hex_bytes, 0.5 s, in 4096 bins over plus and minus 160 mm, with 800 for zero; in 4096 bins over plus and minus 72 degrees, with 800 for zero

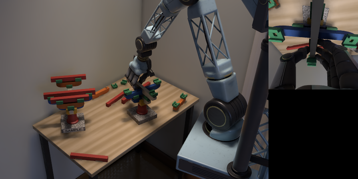R 32 1030 1598, -14 97 21, -82 1 -57, 16, tips 0 -21 176, 30 18 179, 0 18 178, -30 17 178. Camera 1226, 1 56 83, 100 -1 0

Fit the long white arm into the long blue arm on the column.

7E87FE7AA800800800BD180073F7FA8008A47F88008AC7FA8008BF7FA
